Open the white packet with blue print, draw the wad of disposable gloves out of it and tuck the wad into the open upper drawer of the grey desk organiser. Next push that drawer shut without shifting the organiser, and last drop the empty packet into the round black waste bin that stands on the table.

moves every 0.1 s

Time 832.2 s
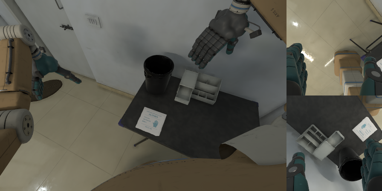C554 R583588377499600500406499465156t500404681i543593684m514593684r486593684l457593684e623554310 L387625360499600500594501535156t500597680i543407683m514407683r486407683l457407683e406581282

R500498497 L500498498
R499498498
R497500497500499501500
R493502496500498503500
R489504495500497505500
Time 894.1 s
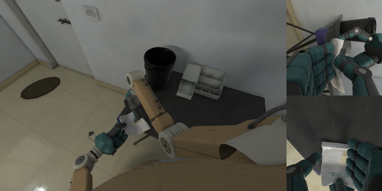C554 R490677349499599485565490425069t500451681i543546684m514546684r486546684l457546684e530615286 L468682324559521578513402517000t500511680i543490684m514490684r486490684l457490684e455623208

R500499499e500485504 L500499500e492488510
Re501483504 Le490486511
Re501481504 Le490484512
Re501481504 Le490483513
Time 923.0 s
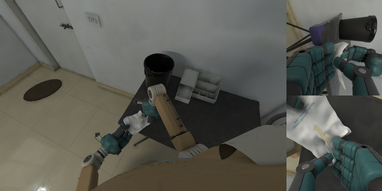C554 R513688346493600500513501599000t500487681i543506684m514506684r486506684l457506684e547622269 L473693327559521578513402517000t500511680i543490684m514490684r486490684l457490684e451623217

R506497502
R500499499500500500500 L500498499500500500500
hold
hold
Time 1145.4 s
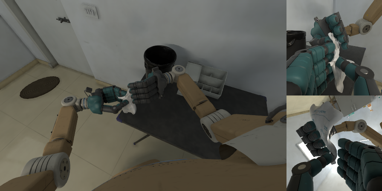C554 R489622347411500455540452422016t500480679i543521683m514521683r486521683l457521683e572612297 L474636343599501511511496401000t500515680i543492684m514491684r486492684l457492684e427610259

Rt500484503
Rt500490502m500501500
Rt500496501 Lt500476489i500511495m500511495r500511495l500511495
Rt500503500 Lt500480492i500509496m500509496r500509496l500509496
Rt500505499 Lt500485495i500507497m500507497r500507497l500507497
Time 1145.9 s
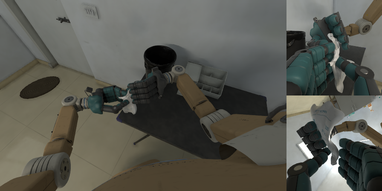C554 R489622347411500455540452422028t500470681i543523683m514523683r486523683l457523683e571612297 L474636343599501511511497401000t500515680i543491684m514491684r486491684l457491684e428610259

Lt500486495
hold
Rt500499500i500503500m500503500r500503500l500503500 Ll500507497
R502499500t500493500i500508500m500508500r500508500l500508500
R505498501t500489500i500510500m500510500r500510500l500510500
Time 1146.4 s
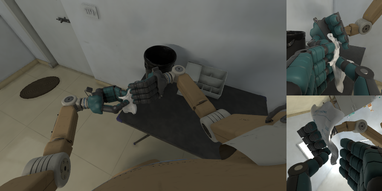C554 R490622347411500455540452422032t500470681i543528684m514528684r486528684l457528684e571611297 L474636343599501511511497401000t500516680i543491684m514491684r486491684l457491684e428610259

R509498503t500492500
R511499504
R510499504
R509499503i500501500m500501500r500501500l500501500
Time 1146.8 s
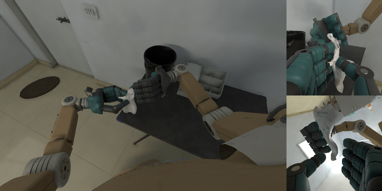C554 R494622349411500455540452422044t500463681i543533684m514533684r486533684l457533684e574610299 L474636343599501511511497401000t500516680i543491684m514491684r486491684l457491684e428610259

R509502502501501500500t500497500i500503500m500503500r500503500l500503500
R509504501502503500500
R509506499503504501500
R509508498503504501500
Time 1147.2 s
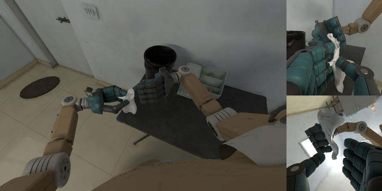C554 R498625350409501458537455418049t500461681i543536684m514536684r486536684l457536684e577610298 L474636343599501511511497401000t500516680i543491684m514491684r486491684l457491684e428610259

R508510498503505501500
R507511498504506502500
R507512497504507502500
R507512496504507501500
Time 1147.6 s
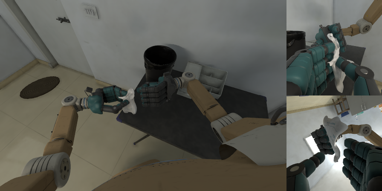C554 R502630350406501467530460413049t500461681i543536684m514536684r486536684l457536684e581611293 L474636343599501511511497401000t500516680i543491684m514491684r486491684l457491684e428610259

R507512495504506501500
R506512496504506501500
R504508497502504501500
hold
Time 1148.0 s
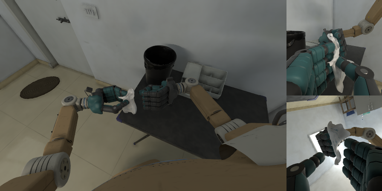C554 R504635349404501473525465410049t500461681i543536684m514536684r486536684l457536684e583613288 L474636343599501511511497401000t500516680i543491684m514491684r486491684l457491684e427610260

hold
hold
hold
R494496496500501500500t500502500i500498500m500498500r500498500l500498500
R489494494499501500500i500499500m500499500r500499500l500499500
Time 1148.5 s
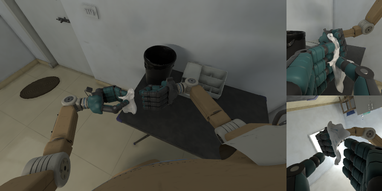C554 R503635349403501474524465410049t500461681i543536684m514536684r486536684l457536684e583613287 L474636343599501511511497401000t500516680i543491684m514491684r486491684l457491684e427610259

R488494494t500511497i500495499m500495499r500495499l500495499
R489494494499501499500t500505500i500495500m500495500r500495500l500495500
R490496495499501499500t500505499i500497500m500497500r500497500l500497500
R490496495t500500501
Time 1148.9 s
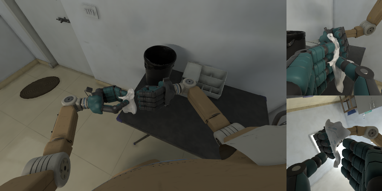C554 R498633347403501475523463410039t500467680i543531683m514531683r486531683l457531683e582615284 L474636343599501511511497401000t500516680i543491684m514491684r486491684l457491684e428610260

R490496496499500500500t500504500i500498500m500498500r500498500l500498500
R490497496t500510498i500496499m500496499r500496499l500496499
R491498496t500499500i500499500m500499500r500499500l500499500
R492498496
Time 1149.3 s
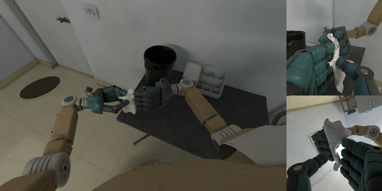C554 R494633346403501475523462410032t500471679i543529683m514529683r486529683l457529683e579616283 L474636343599501511511497401000t500516680i543491684m514491684r486491684l457491684e428610260

R492498496t500495501
R492498497
R493498497
R493498497
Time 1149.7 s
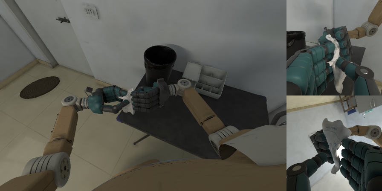C554 R491633345403501475523462410037t500467680i543530683m514530683r486530683l457530683e577616283 L474636344599501511511497401000t500516680i543491684m514491684r486491684l457491684e428610260

hold
R498498498
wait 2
Rt500502500i500498500m500498500r500498500l500498500
Rt500504500i500495500m500495500r500495500l500495500
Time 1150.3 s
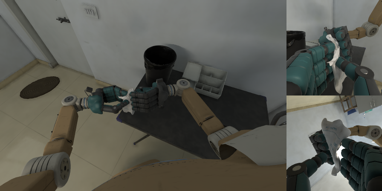C554 R490632345403501475523462410036t500468680i543529683m514529683r486529683l457529683e577617282 L474636344599501511511497401000t500516680i543491684m514491684r486491684l457491684e428610260

hold
R500498498t500504500i500495500m500495500r500495500l500495500
Rt500504500i500495500m500495500r500495500l500495500
Rt500504500
Rt500504500i500495500m500495500r500495500l500495500
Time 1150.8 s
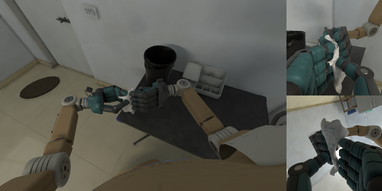C554 R490632345403501475523462410023t500473680i543522683m514522683r486522683l457522683e577617282 L474636344599501511511497401000t500516680i543491684m514491684r486491684l457491684e428610260

Rt500504500i500495500m500495500r500495500l500495500
Rt500504500
Rt500504500i500495500m500495500r500495500l500495500
Rt500504500i500495500m500495500r500495500l500495500
Rt500504500
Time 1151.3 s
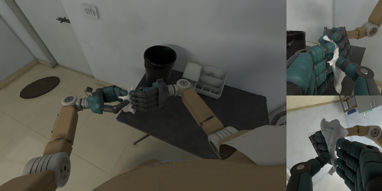C554 R490632345403501475523462410013t500477680i543516683m514516683r486516683l457516683e577617282 L474636344599501511511497401000t500516680i543491684m514491684r486491684l457491684e428610260

Rt500504500i500495500m500495500r500495500l500495500
Rt500504500i500495500m500495500r500495500l500495500
Rt500504500i500495500m500495500r500495500l500495500
Rt500505500i500495500m500495500r500495500l500495500
Ri500494500m500494500r500494500l500494500
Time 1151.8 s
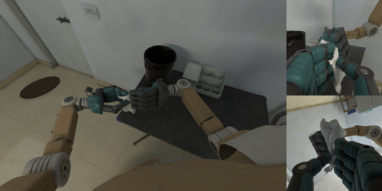C554 R490632345403501475523462410004t500480681i543510684m514510684r486510684l457510684e577617282 L474636344599501511511497401000t500516680i543491684m514491684r486491684l457491684e428610260

Rt500501500i500494500m500494500r500494500l500494500
Rt500502499i500498499m500498499r500498499l500498499 Li500507497
Rt500514495i500494497m500494497r500494497l500494497
Rt500524490i500490495m500490495r500490495l500490495
Rt500530486i500487494m500487494r500487494l500487494
Rt500529486 Lr500507497
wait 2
R500498498 Lm500507497
hold
R500498498
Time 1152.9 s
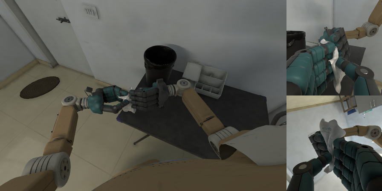C554 R490632344403501475523462410001t500481680i543508684m514508684r486508684l457508684e577617282 L474636344599501511511497401000t500516680i543491684m514491684r486491684l457491684e428610260

hold
R499498498
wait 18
R502498499
R504499500
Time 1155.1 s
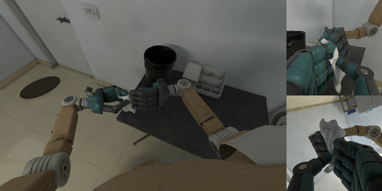C554 R491632344403501475523462410001t500481680i543508684m514508684r486508684l457508684e577617282 L474636344599501511511497401000t500516680i543491684m514491684r486491684l457491684e428610260

R506499500
R506499500
R506499500 Lt500483493i500508496m500508496r500508496l500508496
R506499501 Lt500480492i500509496m500509496r500509496l500509496
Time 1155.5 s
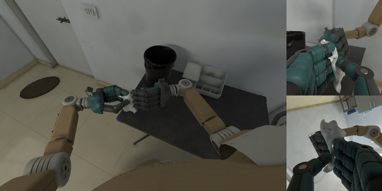C554 R493632345403501475523462410001t500481680i543508684m514508684r486508684l457508684e578616282 L475636344599501511511497401000t500515680i543491684m514491684r486491684l457491684e428610260

Lt500478490i500510495m500510495r500510495l500510495
Lt500476489i500512495m500512495r500512495l500511495
Lt500474486i500513494m500513494r500513494l500513494
Lt500473486
hold
R505499500
R508499501
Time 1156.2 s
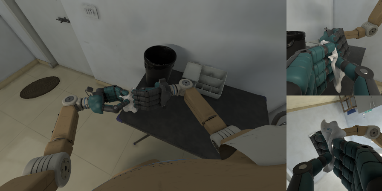C554 R494633345403501475523462410001t500481680i543508684m514508684r486508684l457508684e579616283 L475636344599501511511497401000t500515680i543491684m514491684r486491684l457491684e428610260

R510499501
R510499501
hold
hold
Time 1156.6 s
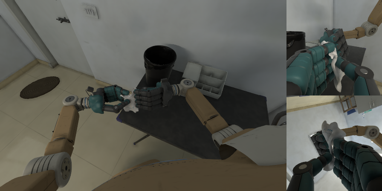C554 R496633346403501475523462410001t500481680i543508684m514508684r486508684l457508684e580615283 L475636344599501511511497401000t500515680i543491684m514491684r486491684l457491684e428610260

hold
hold
R507499501
R510499502
R511500502
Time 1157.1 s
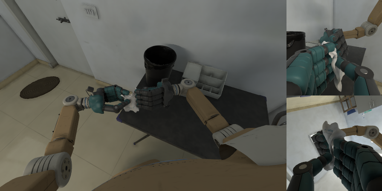C554 R497633346403501475523462410000t500482680i543508684m514508684r486508684l457508684e581615284 L476636344599501511511497401000t500515680i543491684m514491684r486491684l457491684e429610260

R511499502
R509499501
hold
hold
hold
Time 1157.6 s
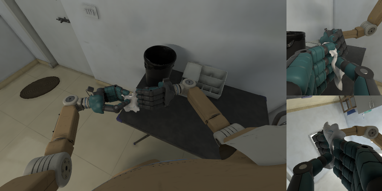C554 R499633346403501475523462410000t500482680i543508684m514508684r486508684l457508684e582615284 L476636344599501511511497401000t500515680i543491684m514491684r486491684l457491684e429610260

R508498500500501500500
R510498501
R512498502
R513499502
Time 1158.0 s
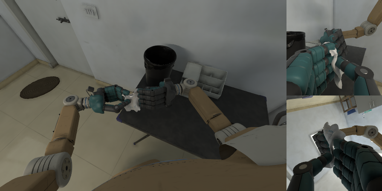C554 R500633347403501475523462410000t500482680i543508684m514508684r486508684l457508684e583614284 L476636344599501511511497401000t500514680i543491684m514491684r486491684l457491684e429610260

R513499502500501500500
R513499502
hold
hold
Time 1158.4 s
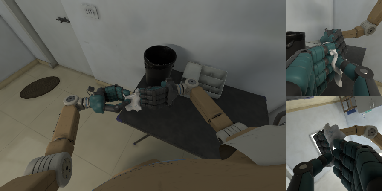C554 R502633347403500475523462410000t500482680i543508684m514508684r486508684l457508684e584614284 L476636344599501511511497401000t500514680i543491684m514491684r486491684l457491684e429610260

hold
hold
R510499501
R513499502
R514499502
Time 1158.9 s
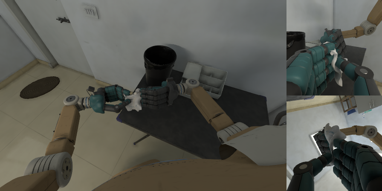C554 R504633348403500475523462410000t500482680i543508684m514508684r486508684l457508684e585613285 L477635344599501511511497401000t500514680i543491684m514491685r486491684l457491684e429610260

R514500502
R512500502
hold
hold
R509499501500501500500
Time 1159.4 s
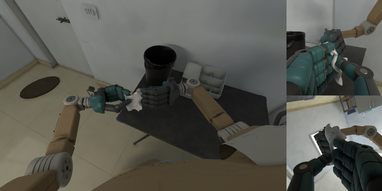C554 R505633348403500475523462410000t500483680i543508684m514508684r486508684l457508684e585613285 L477636344599501511511497401000t500514680i543491685m514491685r486491685l457491685e429610260

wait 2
R506498500
R502498499
R499498498
R498498497
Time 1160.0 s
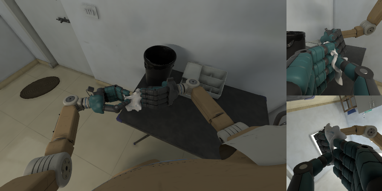C554 R503633348403500476522462410000t500483680i543508684m514508684r486508684l457508684e585613284 L476636344599501511511497401000t500514680i543491685m514491685r486491685l457491684e428610259

R496497497
R496497498
R497498498
hold
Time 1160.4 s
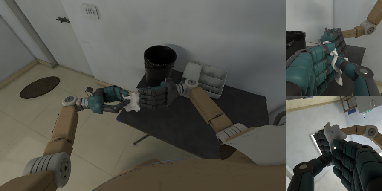C554 R501633347403500476522462410000t500483680i543508684m514508684r486508684l457508684e584614284 L475636344599501511511497401000t500514680i543491684m514491685r486491684l457491684e428610259

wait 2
Rt500523489i500490495m500490495r500490495l500490495
Rt500511494i500500497m500500497r500500497l500500497
Rt500496499i500511499m500511499r500511499l500511499
Rt500490501i500514500m500514500r500514500l500514500
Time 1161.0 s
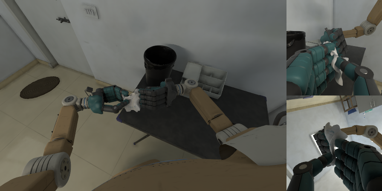C554 R501633347403500476522462410005t500483679i543514683m514514683r486514683l457514683e584614284 L474636344599501511511497401000t500514680i543491684m514491684r486491684l457491684e428610259

Rt500488501m500512500r500514500l500512500
Rr500508500 Lt500476488i500513494m500513494r500513494
Rt500495501i500503500r500503500 Lt500480491i500510495m500511495r500510495l500510495
Rt500499500 Lt500485494i500508496m500508496r500508496l500508496
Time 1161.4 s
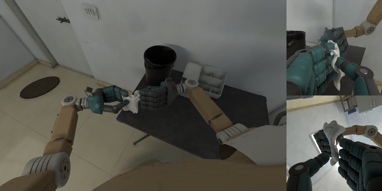C554 R502633347403500476522462410024t500473680i543523683m514523683r486523683l457523683e584614284 L474636343599501511511497401000t500514680i543491684m514491684r486491684l457491684e427610259

Lt500487495i500507497m500507497r500507497l500507497
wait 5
R501498499t500494500i500506500m500506500r500506500l500506500
R505498500t500490500i500510500m500510500r500510500l500510500
R510498501
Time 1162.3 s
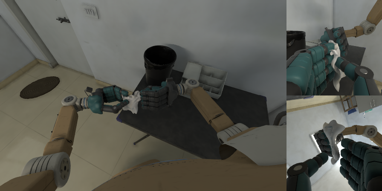C554 R503633347403500476522462410036t500468680i543530683m514530683r486530683l457530683e585614284 L474636343599501511511497401000t500514680i543490684m514490684r486490684l457490684e428610260

R512498502
R513498502501500499500
R512496502503500498500 L499498498
R509494501505500496500 L499498498500500501500
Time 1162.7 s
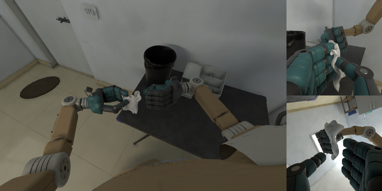C554 R509632349403503476521464409043t500464680i543533683m514533683r486533683l457533683e588612285 L474636343599501511511497401000t500514680i543490684m514490684r486490684l457490684e427610259

R508492500507500494500 L499498498500500503500
R506489500509500492500 L499497498500500506500
R505487499511500490500 L499497498500500507500
R502486499512499489500 L499497498500500508500
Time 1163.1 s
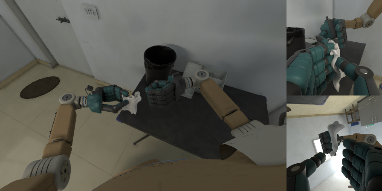C554 R511629349405519477517475405044t500464680i543533683m514533683r486533683l457533683e595609284 L474636343599510511511497401000t500514680i543490684m514490684r486490684l457490684e428611258

R501487499511499489500 L499497498500501508500
R499487499511500488500 L499497498500501508500
R497488499510500487500 L499497498500500508500
R495489498509499485500 L499497498501500508500
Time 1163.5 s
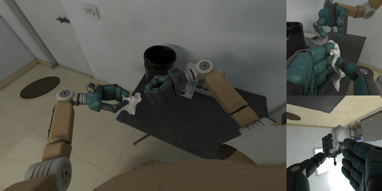C554 R511625350411541481515487402044t500464680i543533683m514533683r486533683l457533683e601605285 L473636343597523510511498401000t500514680i543490684m514490684r486490684l457490684e428612256

R493489498509499484500 L499497498501500508500
R492490498509499484500 L499497498500500508500
R491491498508499484500 L499497498500500507500
R490491498507500484500 L499497498500501505500
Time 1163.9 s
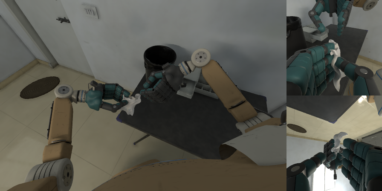C554 R508622350424564487514496401044t500464680i543533683m514533683r486533683l457533683e599604289 L473635343594534510511500401000t500514680i543491684m514491684r486491684l457491684e430613255

R490491498507500484500 L499498499500501503500t500485493i500509496m500509496r500509496l500509496
R493493499505500488500 Lt500482492i500510496m500510496r500510496l500510496
R497495499 Lt500480490i500511495m500511495r500511495l500511495
Lt500477489i500512495m500512495r500512495l500512495
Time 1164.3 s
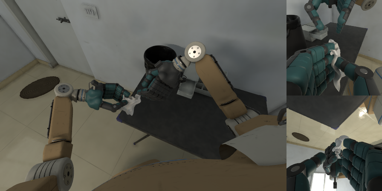C554 R506620350434574491513500401044t500464680i543533683m514533683r486533683l457533683e593606294 L473636343593535510510500401000t500514680i543491684m514491684r486491684l457491684e431612256

R500498498500499500500 L501498498t500475487i500513494m500513494r500513494l500513494
Lt500474487
hold
hold
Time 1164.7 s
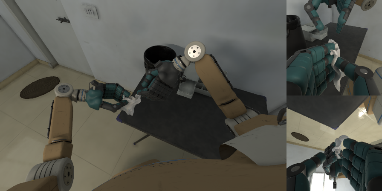C554 R506620350434574490514500401044t500464680i543533683m514533683r486533683l457533683e592606294 L473636343593535510510500401000t500514680i543491684m514491684r486491684l457491684e430612256

hold
R497500498501499498500t500502500i500497500m500497500r500497500l500497500 L499498498500500503500
R494501496501498497500i500499500m500499500r500499500l500499500 L499497498499500506500
R491501495501498497500t500508498i500497499m500497499r500497499l500497499 L499497498499500507500
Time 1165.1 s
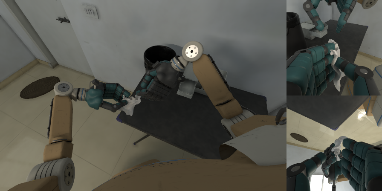C554 R504621349436576490516500401041t500465680i543532683m514532683r486532683l457532683e589607294 L473635343591541509510500401000t500514680i543491684m514491684r486491684l457491684e431612256

R492502496501498497500t500501500i500499500m500499500r500499500l500499500 L498497498500500507500
R492502496501497497500t500506499i500497500m500497500r500497500l500497500 L498497498500500508500
R492502496500497497500t500499501i500499501m500499501r500499501l500499501 L499497498499500508500
R492502496500498497500t500503500i500499500m500499500r500499500l500499500 L500497498499500507500
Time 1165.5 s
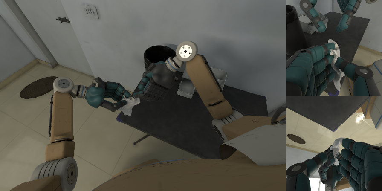C554 R501622348439579488520500402036t500468680i543530684m514530684r486530684l457530684e582610295 L472635343586551509511500401000t500514680i543491684m514491684r486491684l457491684e433613256

R492502496501498497500t500498501i500501500m500501500r500501500l500501500 L499497498499500507500
R492501496501497497500
R492501496501497497500
R492502496501497497500
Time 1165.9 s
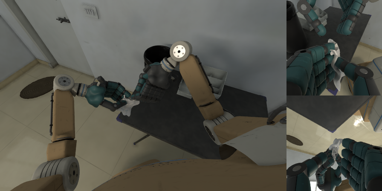C554 R498624347443581486524500403037t500467680i543530683m514530683r486530683l457530683e574612295 L472635343583555509511500401000t500513680i543491684m514491684r486491684l457491684e435612257

R492502496501498496500
R492502496501498496500
R493501496501498497500
R495500497
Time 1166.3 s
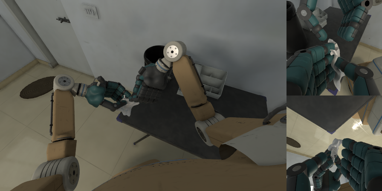C554 R495625345447584485527500404038t500467680i543531683m514531683r486531683l457531683e566614295 L472635343583555509511500401000t500513680i543491684m514491684r486491684l457491684e435612257

R498499498500499499500
hold
R500498499500500500500
hold
